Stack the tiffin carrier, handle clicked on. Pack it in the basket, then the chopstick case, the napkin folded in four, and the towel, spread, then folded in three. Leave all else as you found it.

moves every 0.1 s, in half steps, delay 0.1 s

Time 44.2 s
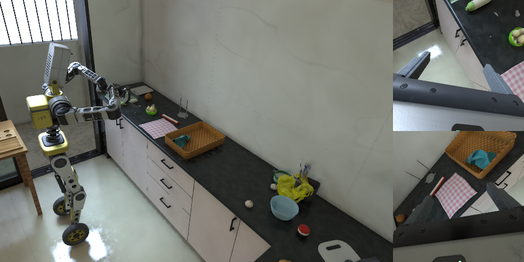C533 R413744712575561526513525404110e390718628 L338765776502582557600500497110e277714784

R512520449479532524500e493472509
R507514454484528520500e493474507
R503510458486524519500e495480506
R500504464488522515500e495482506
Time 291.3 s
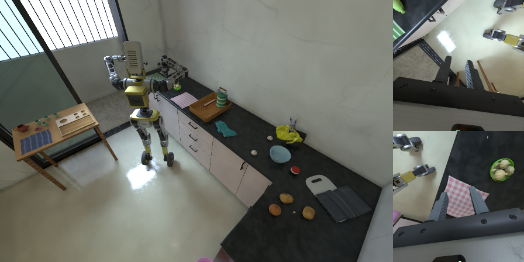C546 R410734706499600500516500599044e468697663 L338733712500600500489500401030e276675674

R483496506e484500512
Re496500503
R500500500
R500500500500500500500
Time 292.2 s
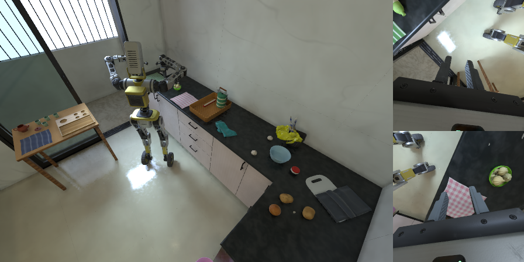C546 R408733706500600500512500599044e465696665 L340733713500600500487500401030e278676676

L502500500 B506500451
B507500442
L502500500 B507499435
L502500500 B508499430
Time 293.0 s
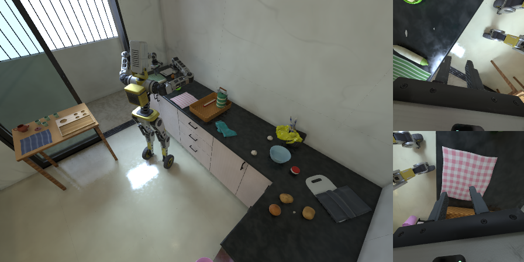C546 R447733689500600500547500588044e484696629 L385734720500600500452500412030e314676708

B508499427
B507499432
B507500438
B506500446
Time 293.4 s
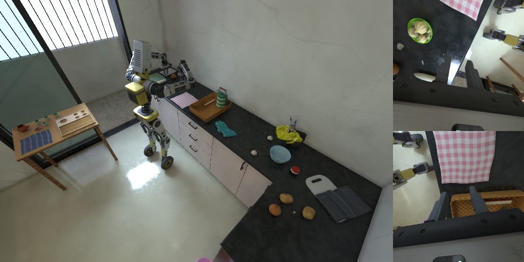C546 R465733671500600500566500575044e489696605 L412734715500600500434500425030e340676720

B505500455
R498500500 B504500465
B503500477
R498500502 L498500502 B502500489
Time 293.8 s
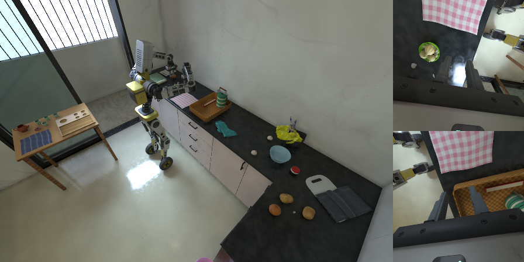C546 R475733658500600500576500565044e489696588 L430734709500600500424500436030e360676725

R497500504
L498500502
hold
hold
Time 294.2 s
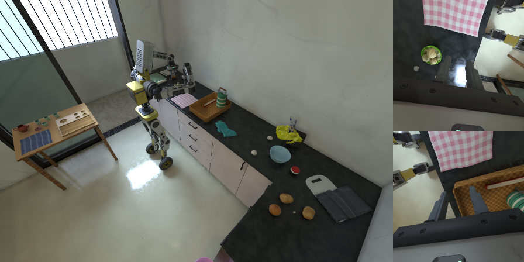C546 R476733657500600500577500564044e489696588 L431734709500600500423500436030e360676725

hold
hold
R502520502500500500492 L504520501500500500506
R505542505 L510542499
R509568509 L516568500
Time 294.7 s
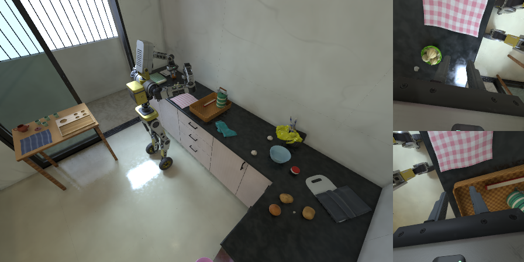C546 R476736658500600500577500564036e489698588 L431736709500600500423500436036e361678726

R511584512500498500500 L520584501500498500500
R510596513 L522596501e532536502
R512602514 L522600501500498500500e536538499
R512604514500498500500 L524602501e536546499
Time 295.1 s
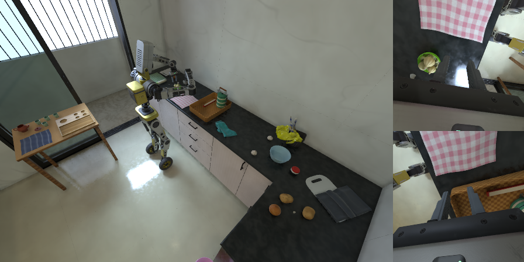C546 R478755660499600500576501565036e489707589 L436755709500600500424500436036e368686726

R512602514 L524602501500498500500e537552497
R512594514 L522594501e533548494
R511584512 L518584500e527544494
R507562507500498498500 L514562500500498498500
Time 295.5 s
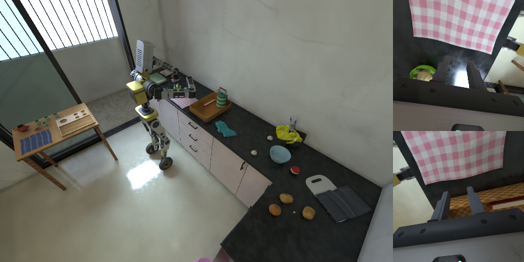C546 R481777663499600499576501565036e488717592 L440777710499600500424499435036e376697725

R505542505 L510542499
R502522502 L506520501
hold
hold
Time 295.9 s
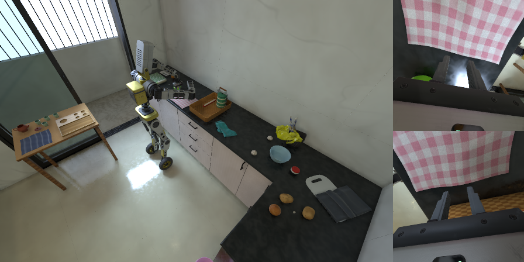C546 R482785664500600499575500566036e487719593 L442785709500600500425500434036e378700724

hold
hold
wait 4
R500522500 L500522500
R500544500 L500544498
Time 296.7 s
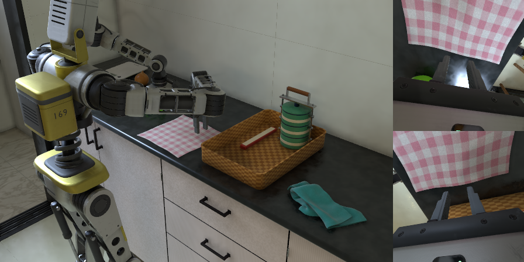C530 R502729650500600500571500570036e511664579 L460729693500600500428500430036e395645704

R498550500 L502550498
R500542502502500500500 L502544500
R500536502e496512501 L500538500
R500532500e497508506 L500532498
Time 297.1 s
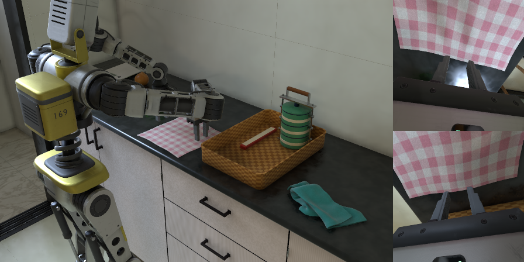C530 R502740650500600500572500570036e510669580 L461740693500600500428500430036e398652703

R500530500 L500530500e511510494
R498528500 L500528500e511510494
R500516500 L500516500e505506497
R500506500 L500506500e500508500
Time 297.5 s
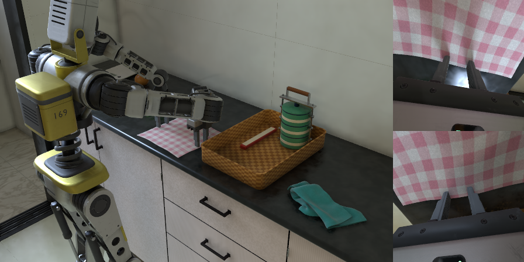C530 R502745650500600500572500570036e509671580 L461746693500600500428500430036e399654702

Le500506500
hold
R500504500500500500490 L498506500500500502490
R500504500500500500490 L498506500500500500490
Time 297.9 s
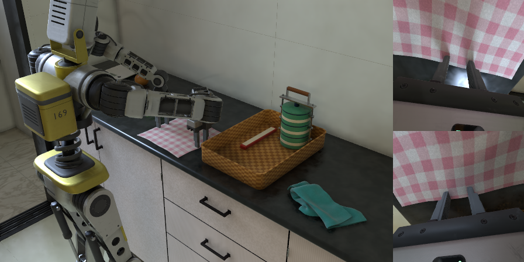C530 R502746650500600500572500570036e509671581 L461746693500600500428500430036e399655702

R500504498500500500490 L500506500500500500490
R500504498500502500490 L498506500500500500490
R500504500500502500490 L498506500500500502490
R502504500500500500492 L498506500500500502492
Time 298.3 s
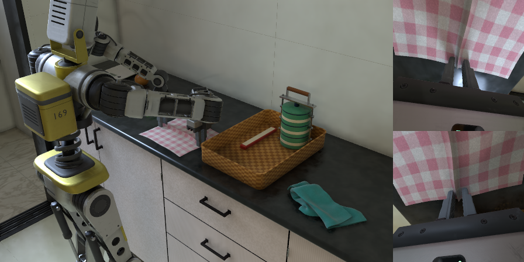C530 R502746650500600501572500570016e509671580 L461746693500600500428500430016e399654702

R502504500500500500494 L500506500500500500493
hold
L498506500500500500495
hold
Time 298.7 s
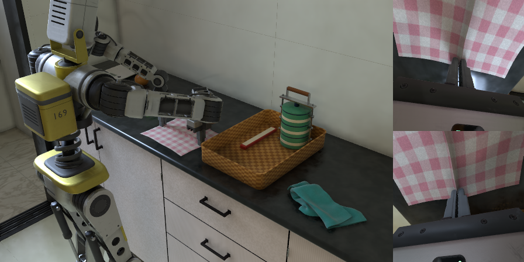C530 R502746650500600501572500569002e509671580 L461746693500600500428500430002e399654702

hold
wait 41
R500484498 L498486500
R500464500 L498464500
R502448509500496500500 L498448502500496500500
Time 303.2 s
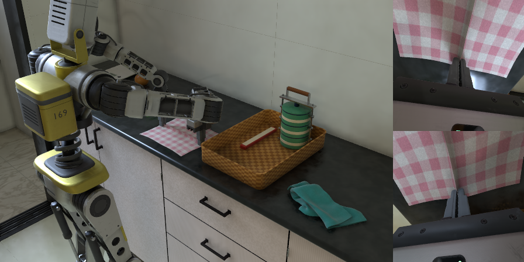C530 R502743650500600501572500569002e510670580 L461744693500600500428500430002e398652703

R505442515500490500500 L492442500500492500500
R509432526500484500500 L488434500500484502500e478454508
R512424533498480500500 L486424499500480502500e476452508
R511418537500478500500 L484418499500478500500e472450507
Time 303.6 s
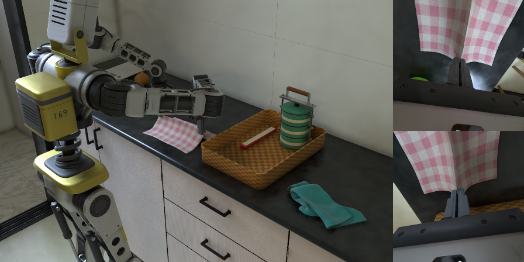C530 R503732653500600501567500574002e510665582 L459732693500600500433500426002e395646704

R511416539500476500500 L484420499500478500500e473454505
R512424545504474499500 L488436500500478502500e479464502
R510438553511470498500 L489458502500478502500e486478501
R509462563517466495500 L492474500500478500500e487486502
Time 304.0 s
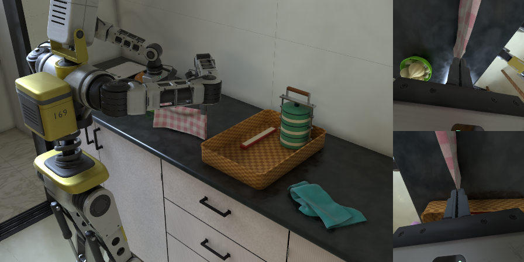C530 R506714662500600502553498585002e509657589 L456715693500600501446500416002e390636706

R507484572523464494500 L492482500500474500500e486486501
R506496578527464495500 L489488502500468500500e490486500
R504502578529464495500 L487492502500466500500
R504502578532464494500 L487494502500462500500
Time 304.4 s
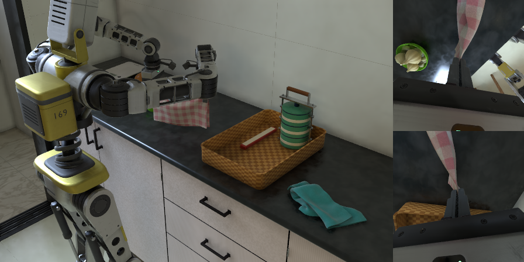C530 R508709677501598518528483594002e506655595 L454711693500600500464500407002e387633706

R502504576532464494500 L487496502500456500500
R502504574529464495500 L487498504500452500500
R501502569527466495500 L487500504500452500500
R499502559523472496500 L489502502500462500500e492492500
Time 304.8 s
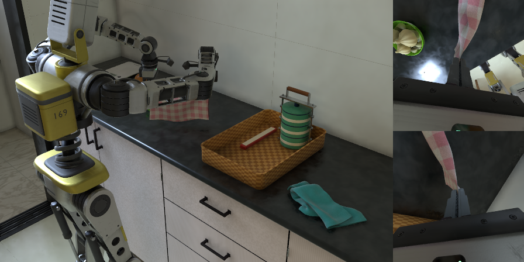C530 R508709694496592539501461592002e502659601 L451710693500600500496500400002e384632706

R500500543519480497500 L492502500500474500500e496492499
R502502523511490498500 Le498496500
hold
R500500502
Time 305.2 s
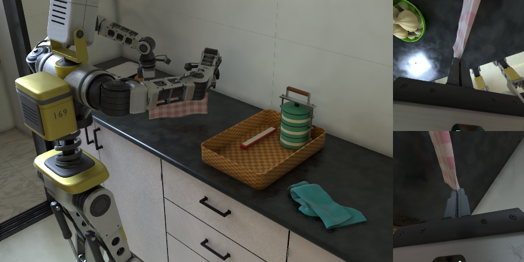C530 R508709703492587549486450586002e498661605 L449710694500600500516500401002e383631706

L500500500500498500500
hold
hold
hold
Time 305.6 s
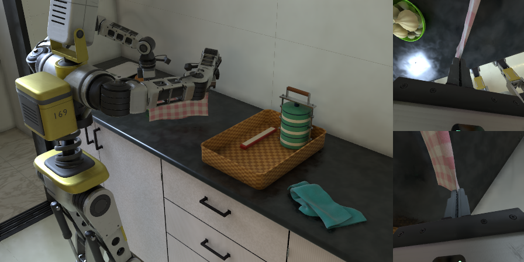C530 R508709703492587549486450585002e498662605 L449710694500600500517500401002e383631706

hold
hold
hold
hold
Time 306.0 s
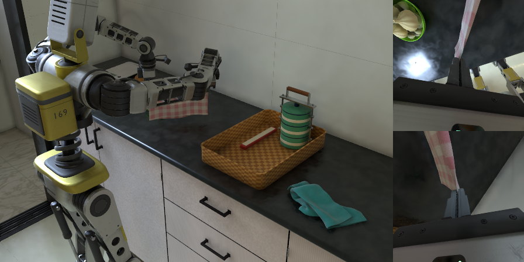C530 R508709703492587549486450585002e498662605 L449710694500600500517500401002e383631706

hold
hold
hold
hold
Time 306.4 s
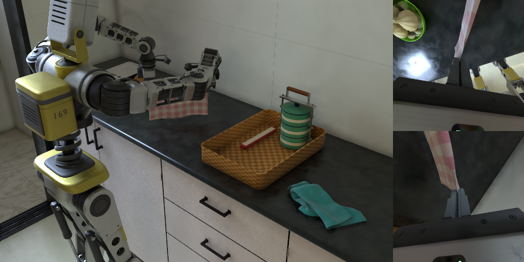C530 R508709703492587549486450585002e498662605 L449710694500600500517500401002e383631706

R503518486494498499500 L503518484
R506536471488498498500 L506536471
R507550461484500497500 L507548461
R506554456480500496500 L507552454
